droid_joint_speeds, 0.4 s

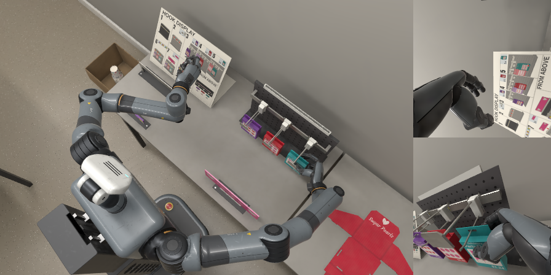R joints 79 55 -119 50 -146 -49 -45, 675 -235 171, -8 85 -52, 100 10 1, 27, tips 17 23 124, 25 66 125, 6 66 125, -14 43 56. L joints 21 59 -40 122 -20 -91 33, 569 341 311, 27 82 -50, -94 11 -32, 54, tips 17 -12 124, 27 -82 125, 6 -82 125, -13 -40 67. Torso joints 694. Base. Camera 176 -340 1584, 19 29 -94, 76 -65 -5

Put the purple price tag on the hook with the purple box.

[0.00, 0.00, 0.00, 0.00, 0.00, 0.00, 0.00, 0.54, 0.000, -0.018, 0.000, 0.003, 0.024, -0.002, 0.000, 0.025, 0.000, 0.000, -0.003, 0.012, 0.00, 0.00, 0.00, 0.00, 0.00, 0.00, 0.00, 0.44, 0.000, 0.000, 0.000, 0.000, 0.000, 0.000, 0.000, 0.000, 0.000, 0.000, 0.000, 0.000, 0.000, 0.000, 0.000, 0.000]
